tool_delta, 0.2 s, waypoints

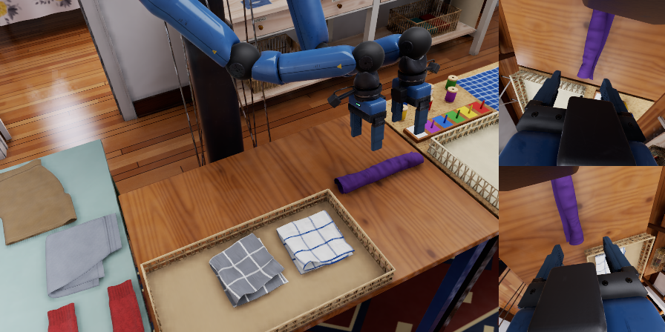R 263 703 805, 8 98 -18, 39 -19 -90, 78. L 388 703 860, 8 98 -18, -39 19 90, 78. Base. Camera 872, -5 70 72, 100 7 0

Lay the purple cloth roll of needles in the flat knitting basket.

R500489557 L499511557 B500500500
